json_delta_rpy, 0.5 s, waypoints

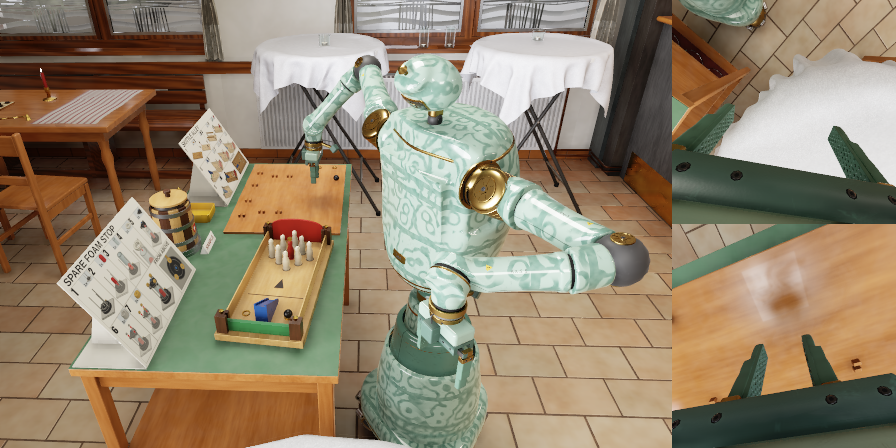R 110 -645 110, 1 -1 -100, 59 80 0, 42. L 336 422 199, 0 0 -100, 0 100 0, 110. Base. Camera 843 975 942, -39 -77 -51, -89 46 -2

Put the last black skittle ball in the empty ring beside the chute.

{"right": {"position": {"x": -153.1, "y": -121.1, "z": -37.2}, "rotation": {"roll": -0.3, "pitch": 0.2, "yaw": 0.1}}, "left": {"position": {"x": 0.1, "y": 0.1, "z": -0.1}, "rotation": {"roll": 0.1, "pitch": 0.0, "yaw": 0.0}}, "base": {"forward": 0.0, "left": 0.1, "turn_left": 0.0}}
